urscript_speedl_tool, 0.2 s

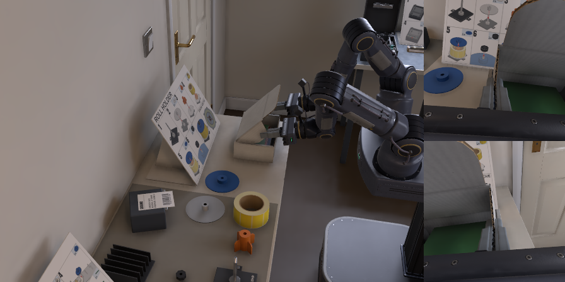R 233 1025 1697, -94 27 23, 25 3 97, 2. L 190 1023 1502, -95 27 18, 18 -3 98, 2. Base. Camera 1141, 0 57 82, 100 0 0

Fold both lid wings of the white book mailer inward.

speedl(in_tool([0.000, 0.000, 0.000, -0.02, -0.01, 0.03]), a=5) # right
rq_move(208) # right
speedl(in_tool([0.000, 0.000, 0.000, 0.00, 0.00, 0.00]), a=5) # left
rq_move(255) # left
set_base([0.000, 0.000, 0.00])
